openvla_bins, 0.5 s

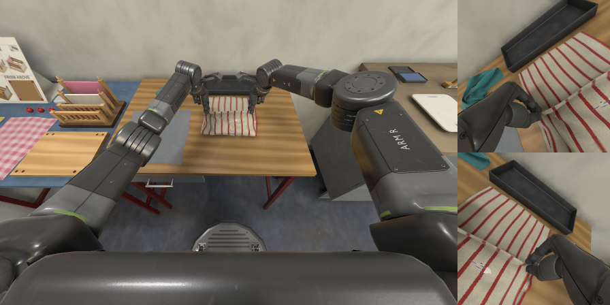R 110 -205 739, -9 74 67, 0 -67 74, 0, tips 16 37 126, 25 49 125, 8 48 126, -10 43 56, -22 42 51. L -108 -203 739, 9 74 67, 0 67 -74, 0, tips 15 -37 126, 23 -49 125, 8 -50 126, -10 -43 56, -22 -42 51. Base. Head 0 54. Camera 1358, 0 -54 -84

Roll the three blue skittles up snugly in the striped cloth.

128 136 135 127 129 127 0 128 128 128 128 128 128 128 128 128 128 128 128 128 128 128 128 135 135 127 128 128 0 128 128 128 128 128 128 128 128 128 128 128 128 128 128 128 128 128 128 128 128
